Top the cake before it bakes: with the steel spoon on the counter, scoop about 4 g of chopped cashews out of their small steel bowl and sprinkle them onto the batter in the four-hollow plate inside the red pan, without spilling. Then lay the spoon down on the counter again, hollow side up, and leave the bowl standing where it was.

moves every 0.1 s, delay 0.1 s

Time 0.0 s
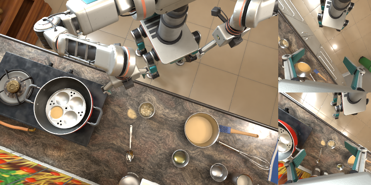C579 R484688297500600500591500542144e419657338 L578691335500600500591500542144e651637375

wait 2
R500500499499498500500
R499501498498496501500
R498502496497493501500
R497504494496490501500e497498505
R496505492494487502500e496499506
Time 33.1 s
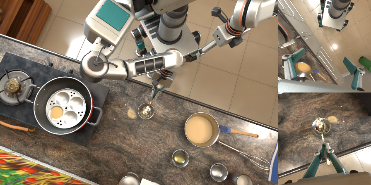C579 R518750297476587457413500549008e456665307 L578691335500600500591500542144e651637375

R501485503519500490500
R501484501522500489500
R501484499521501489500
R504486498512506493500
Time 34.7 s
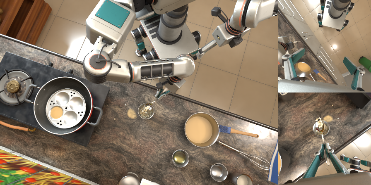C579 R523741294470591470430500571008e460661306 L578691335500600500591500542144e651637375

R495488497500503500500
R491474493500506500500
R484457488500510500500e483476512
R478446486501513500500e480470516
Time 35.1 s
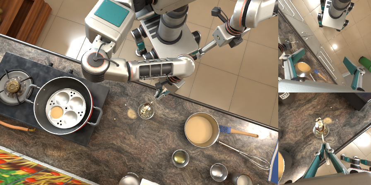C579 R520734292469591472434500575008e458658308 L578691335500600500591500542144e651637375

R473441484501515500500
R470440482501517499500
R465443481501518499500
R461446479501520499500
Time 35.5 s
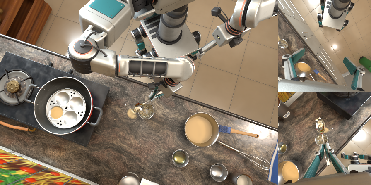C579 R510715287466592479448500586008e450649314 L578691335500600500591500542144e651637375

R455453477501521500500
R450460475501523499500
R445472473500524499500
R441483473500525499500
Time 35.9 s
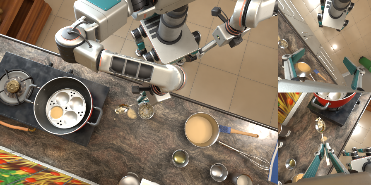C579 R495701279464593489471500596008e441644322 L578691335500600500591500542144e652637375

R437492473500525498500
R435496474500525498500
R433498475500524497500
R431499477500524496500
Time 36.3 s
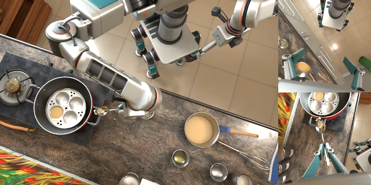C579 R474698271466594500499500600008e433647327 L578691335500600500591500542144e652637375

R431499477499523495500
R432499479499523493500
R435499481497521490500
R438499483496520487500
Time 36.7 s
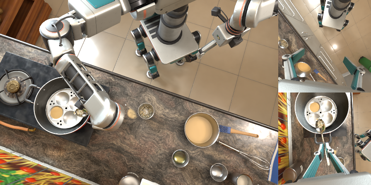C579 R451698264476597507525499597008e426651332 L578691335500600500591500542144e652637375

R442499486494518485500
R446499489493516484500
R451499491491514483500
R454499493491513482500e481531515
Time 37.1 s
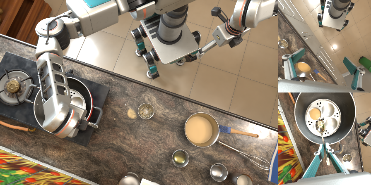C579 R433697261496600503543499590008e419659337 L578691335500600500591500542144e652637375

R457500494490512482500
R460501496489512482500
R466500499488510482500
R473497503487507481500
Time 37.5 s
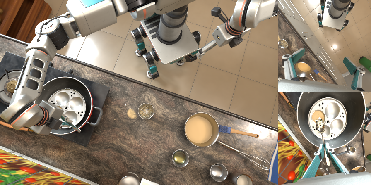C579 R420697259517598489555500583008e414669343 L578691335500600500591500542144e652637375

R479495506487504480500
R484494507486502480500
R486492508486500479500e488525522 Le500501500
R487491509486500479500
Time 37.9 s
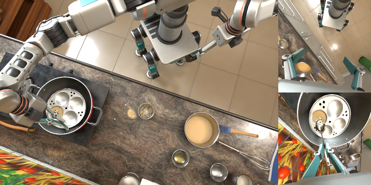C579 R414695261538588473558500582008e409679349 L578691335500600500591500542144e652637375

R485490510486500479500
R484489511486500479500
R483490511486500479500
R483492511486500480500
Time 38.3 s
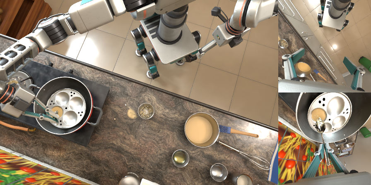C579 R409692265558571460558500582008e407686356 L578691335500600500591500542144e652637375

R482494512486500479500
R482494513485500479500e496519518
R481494513486500479500
R481494513486501479500
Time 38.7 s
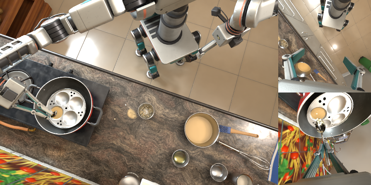C579 R403690269572548450557500582008e406692361 L578691335500600500591500542144e652637375

R481494513486500479500
R481495513486500479500e500512509
R480495513486500479500
R481494513486501480500
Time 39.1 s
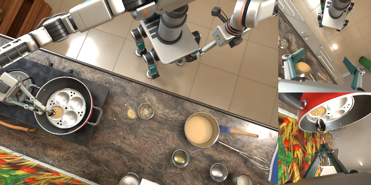C579 R396688274580521444557500582008e405696364 L578691335500600500591500542144e652637375

R483493511488501483500
R487495509491500487500e501502501
R492497505494500492500
hold
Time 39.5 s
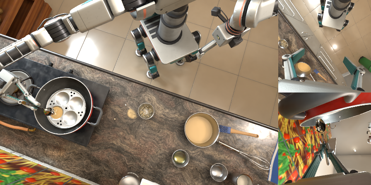C579 R392686277582501442558500582008e406698364 L578691335500600500591500542144e652637375

R499499501499500498500
hold
hold
hold
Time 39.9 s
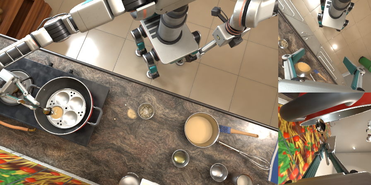C579 R391686277582499442558500582008e406698364 L578691335500600500591500542144e651637375

hold
hold
hold
hold
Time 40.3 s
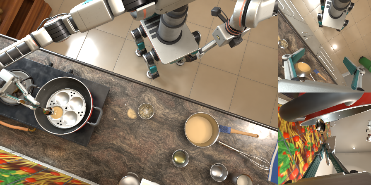C579 R391686277582499442558500582008e406698364 L578691335500600500591500542144e651637375

hold
hold
hold
hold
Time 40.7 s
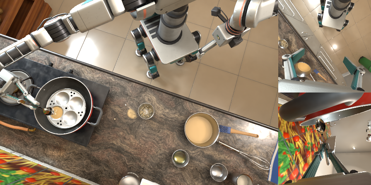C579 R391686277582499442558500582008e406698364 L578691335500600500591500542144e651637375

hold
hold
hold
hold
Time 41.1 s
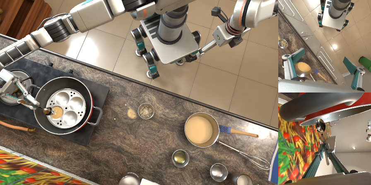C579 R391686277582499442558500582008e406698364 L578691335500600500591500542144e651637375

hold
hold
hold
hold
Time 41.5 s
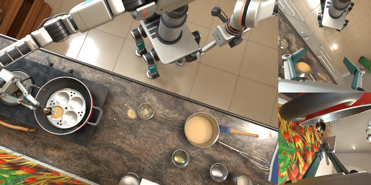C579 R391686277582499442558500582008e406698364 L578691335500600500591500542144e651637375

hold
hold
hold
hold
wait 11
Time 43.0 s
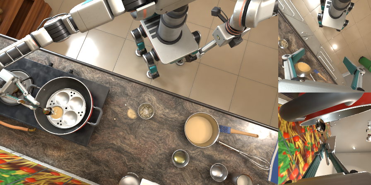C579 R391686277582499442558500582008e406698364 L578691335500600500591500542144e651637375

hold
hold
hold
hold
hold
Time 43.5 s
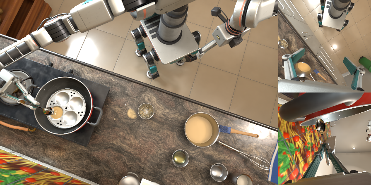C579 R391686277582499442558500582008e406698364 L578691335500600500591500542144e651637375

hold
hold
hold
R505493496503498505500
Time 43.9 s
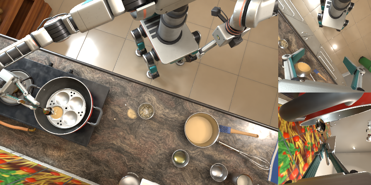C579 R391686277582499442558500582008e406698364 L578691335500600500591500542144e651637375

R510486493506497510500
R518479489509494515500
R525479488511493518500
R532483488512492520500
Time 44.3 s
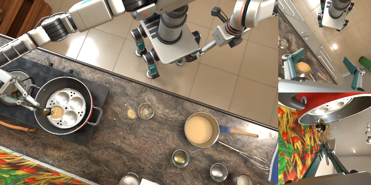C579 R395682275583512446554500584008e405689361 L578691335500600500591500542144e651637375

R539488488512492521500
R548492490511492521500
R557495492510492521500
R564497494510492521500
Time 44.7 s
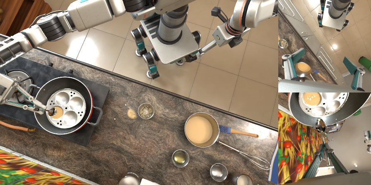C579 R408678271582539457546500589008e406684358 L578691335500600500591500542144e651637375

R569499496509493521500
R571501497508493520500e505495491
R572503499508493519500e505493488
R572504500507493518500e507489484
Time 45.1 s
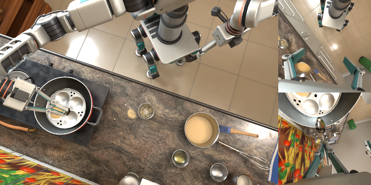C579 R431678269573561469539500592008e406682356 L578691335500600500591500542144e651637375

R573505501506493517500e508485482
R573505503506493517500e510483479
R572506504505493516500
R572507504505492515500
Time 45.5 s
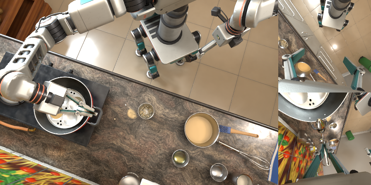C579 R455679269560577480532500595008e409677349 L578691335500600500591500542144e651637375

R572507505504492514500
R572507508503490514500
R571507510502489513500e524473471
R569506513501485510500
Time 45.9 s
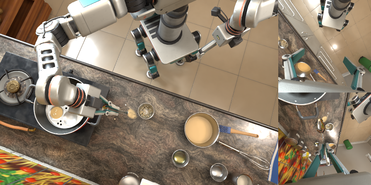C579 R479682270547587489522500597008e416669339 L578691335500600500591500542144e651637375

R565505516501482506500
R557508519500478502500
R549513520500476499500
R540519520500475496500
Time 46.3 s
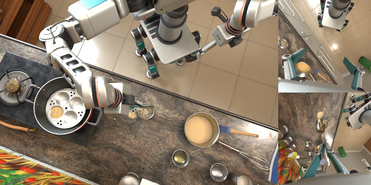C579 R500684275541591499502500600008e423662331 L578691335500600500591500542144e651637375

R533522518501475494500
R526526517502475493500
R521527515502476492500
R515529513503476491500
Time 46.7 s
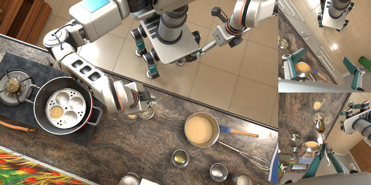C579 R511692281545589513473500596008e426664327 L578691335500600500591500542144e651637375

R510529511504477490500
R505529508505477490500
R502530506506478490500
R499529503508478489500
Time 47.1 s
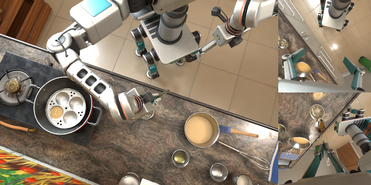C579 R515701284548583529448500586008e428667325 L578691335500600500591500542144e651637375

R497529501509479489500e513506488
R494529498510480489500
R492528496511481489500
R491528494512481490500
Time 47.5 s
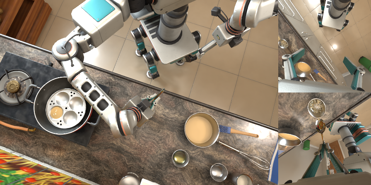C579 R514711285549572549429500571008e433670320 L578691335500600500591500542144e651637375

R491528492512481490500
R492525491512483492500
R493520492510486493500
R495512494507491495500
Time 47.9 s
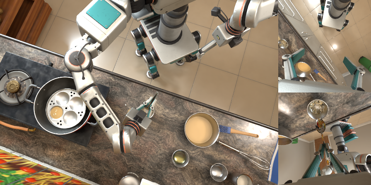C579 R511720282544558568416500555008e445672311 L578691335500600500591500542144e651637375

R497507496
R499503498501498499500
hold
hold
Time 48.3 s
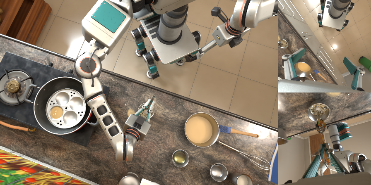C579 R510722281542554573413500549008e449673309 L578691335500600500591500542144e651637375

hold
hold
R501513502502500499500
R503526504503500499500
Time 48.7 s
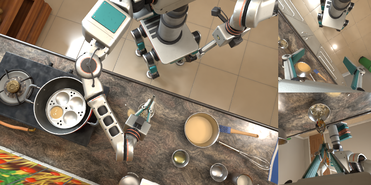C579 R510722281542554573413500549008e449673309 L578691335500600500591500542144e652637375

R503533504503500499500
R503529503
R503517505
R504508506
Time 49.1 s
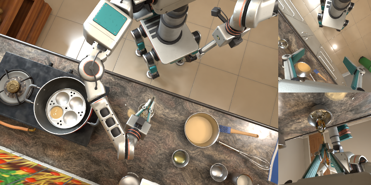C579 R511732282542551575413500549008e451678308 L578691335500600500591500542144e651637375

R503503496500500500500
R500502484
R494501478
R489500481
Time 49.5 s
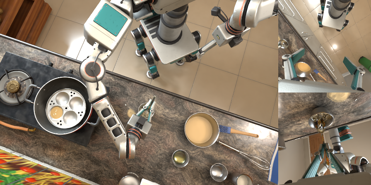C579 R511733280542551575413500549008e455679306 L578691335500600500591500542144e651637375

R490499489
R494497495
R499491501
R501484506
